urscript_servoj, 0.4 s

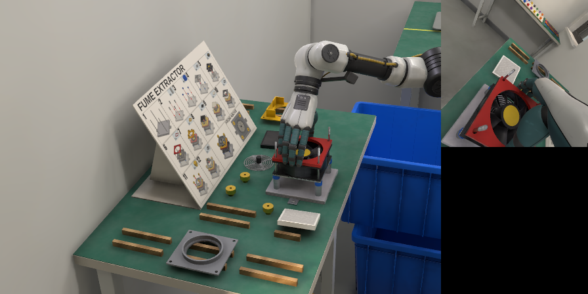R joints 15 25 95 56 -87 -54, 471 -281 100, 3 -1 -100, 49 87 1, 96, tips 15 -20 120, 21 113 120, 4 113 121, -12 112 119, -28 105 102. Torso joints 438. Base. Camera 815 1012 893, -9 -86 -50, -99 14 -6
servoj([0.2648, 0.4325, 1.6626, 0.9690, -1.5159, -0.9505])
rq_move(0)
set_thumb([0.015, -0.020, 0.120])
set_index([0.021, 0.113, 0.120])
set_middle([0.004, 0.113, 0.121])
set_ring([-0.012, 0.112, 0.119])
set_little([-0.028, 0.105, 0.102])
set_torso([0.438])
set_base([0.000, 0.000, 0.0000])

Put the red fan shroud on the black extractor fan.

servoj([0.2646, 0.4330, 1.6645, 0.9681, -1.5155, -0.9487])
set_thumb([0.013, -0.026, 0.115])
set_index([0.021, 0.119, 0.116])
set_middle([0.004, 0.120, 0.117])
set_ring([-0.012, 0.121, 0.113])
set_little([-0.028, 0.114, 0.096])
set_base([0.000, 0.000, -0.0002])
